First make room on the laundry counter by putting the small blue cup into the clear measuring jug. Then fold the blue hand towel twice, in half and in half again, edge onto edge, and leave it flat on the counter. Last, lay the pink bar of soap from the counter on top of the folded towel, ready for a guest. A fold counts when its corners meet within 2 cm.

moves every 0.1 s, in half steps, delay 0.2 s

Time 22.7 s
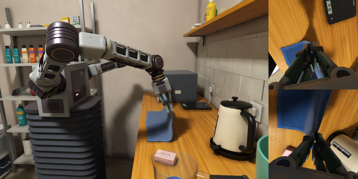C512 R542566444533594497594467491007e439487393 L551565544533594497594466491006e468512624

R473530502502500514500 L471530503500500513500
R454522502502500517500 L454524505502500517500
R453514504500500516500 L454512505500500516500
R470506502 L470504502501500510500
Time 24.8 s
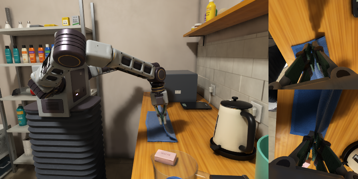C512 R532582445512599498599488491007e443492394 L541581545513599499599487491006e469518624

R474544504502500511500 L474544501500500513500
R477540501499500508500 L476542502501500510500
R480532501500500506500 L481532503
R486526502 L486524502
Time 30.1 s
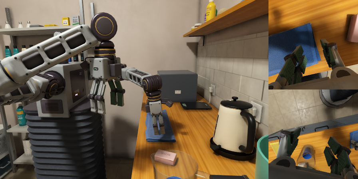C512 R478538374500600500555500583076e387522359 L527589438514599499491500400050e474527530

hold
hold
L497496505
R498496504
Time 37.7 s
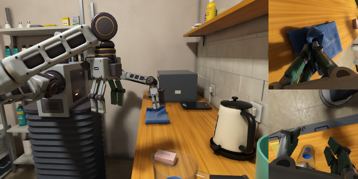C512 R478537374500600500555500583076e387522359 L538595536507573432489433427008e456542640

L498488513
L498486520500500500533
L500486531
L502486543500500500512
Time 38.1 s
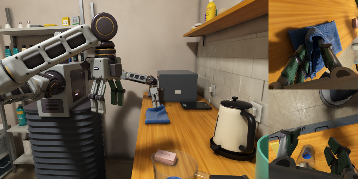C512 R478537375500600500555500583076e387522359 L538594537507573432488433427043e455542640

L503484553
L500480552501500502500
L486472533511500501500
L471462512523500502500
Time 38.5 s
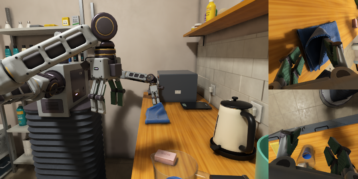C512 R478537375500600500555500583076e387522359 L539591546507573432489433426066e452541643

L463456500530500504500
L462454499530500504500
L463456500530500504500
L467460502530500504500
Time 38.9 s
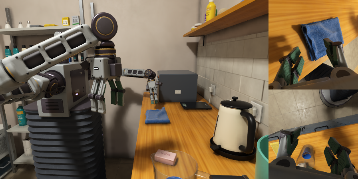C512 R478537375500600500555500583076e387522359 L534584550506582443490444418066e450537645

L480474501
Re503496500 Le508488493
L497498503
hold
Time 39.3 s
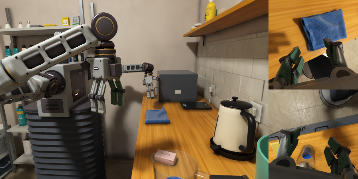C512 R478537374500600500555500583076e387522359 L528577550505591460491460409066e452532644

hold
hold
L497498500
hold
hold
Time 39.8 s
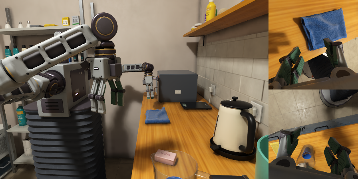C512 R478537375500600500555500583076e387522359 L528577550504591460491460409066e452531644

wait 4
R497498500
R496498498
R496500498
R496500498500502500500
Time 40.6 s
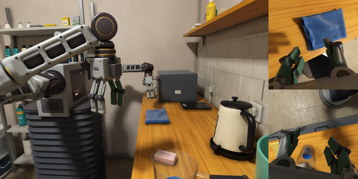C512 R478538374500600500555500583076e387522359 L528577550504591460491460409066e452531644

R496500498
R495500497502502499500
R495500497
R496502495499502498500
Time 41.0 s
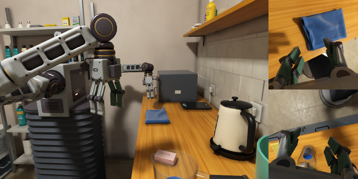C512 R478538373500600501556500583076e387523359 L528577550504591460491460409066e452531644

R496502495499504498500
R496502495502504499500
R496502495
R496504495502502499500
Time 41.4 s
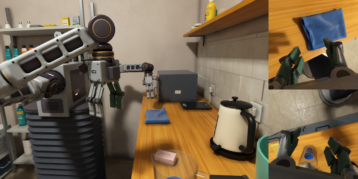C512 R477539372501600501558499582076e386525359 L528577550504591460491460409066e452531644

R496506495
R496506495502502499500
R496506495502504499500
R497506497
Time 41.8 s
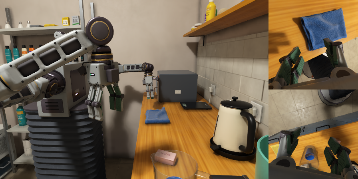C512 R477541370502600502559497581076e385527359 L528577550504591460491460409066e452531644

R499506498502502499500
R500508497502502499500
R500508497502502499500
R500508497502502499500
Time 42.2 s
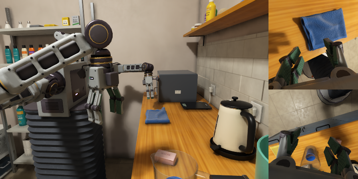C512 R477543369503600503561496579076e385529359 L528577550504591460491460409066e452531644

R500508500502502499500e501502502
R501510502502502499500e502502499
R503510503503502497500e503502500
R505508503e503498500
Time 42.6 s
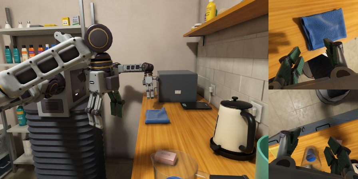C512 R478546369503600505562494578076e384530359 L528577550504591460491460409066e452531644

R507510505503500500500e504494499
R508510506503500500500e504492499
R509510508502500499500e503492500
R508508509e503490500
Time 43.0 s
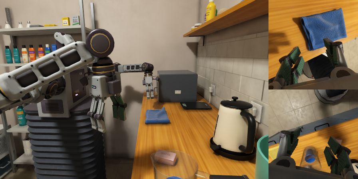C512 R480549369504600507562492578076e384531359 L528577550504591460491460409066e452531644

R509508511502498499500e503488500 L498498501
R510506512503498497500e506486500
R512506514e507482502
R515506514500498497500
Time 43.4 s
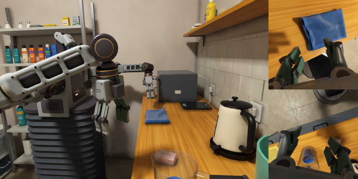C512 R482551371505600508562490578076e385530359 L528577550504591460491460409066e452531644

R515506514500496497500
R513506515
R514502517499498498500
R516502518500496497500e505448506
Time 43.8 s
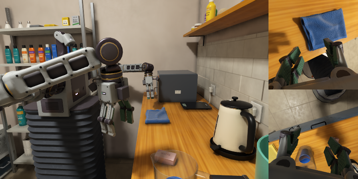C512 R486554373506599509560489579076e386528359 L528577550504591460491460409066e452530644

R515502521500496497500
R517498520500496497500
R520494520497496497500
R517498520497496497500
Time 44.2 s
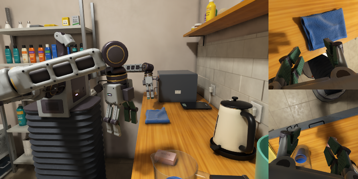C512 R489555377507599509558489581076e387523359 L528577550504591460491460409066e452531644

R515498521499496498500
R515496521499496498500
R514494520497496497500
R514494520496496498500
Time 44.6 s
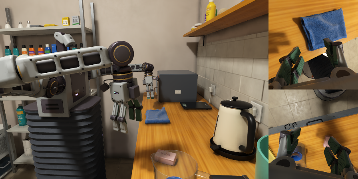C512 R494555381507599507556490583076e390512361 L528577550504591460491460409066e452531644

R514494520496496498500
R514494520497496497500
R513492518497496497500
R512492516496496498500
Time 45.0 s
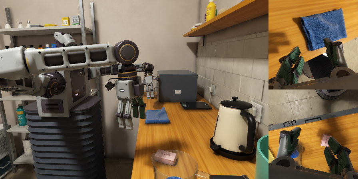C512 R497555385508600505553491584076e393506363 L528577550504591460491460409066e452531644

R512492516496496498500
R512490516496496498500
R510490515496496498500
R509492513496498498500
